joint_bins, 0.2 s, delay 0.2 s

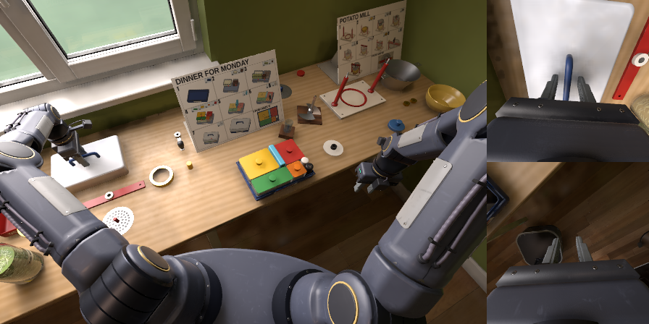R joints 3 37 -27 106 -4 31 -20, 419 -358 105, 0 0 -100, -1 -100 0, 32. L joints 55 63 25 41 -40 67 -93, 477 643 65, 0 0 -100, -87 -50 0, 38. Torso joints 577. Base. Head 5 57. Camera 43 7 798, 54 5 -84, 9 -100 0

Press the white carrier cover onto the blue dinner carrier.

128 128 128 128 128 128 128 75 128 128 128 128 128 128 128 1 128 128 128 128 128 128
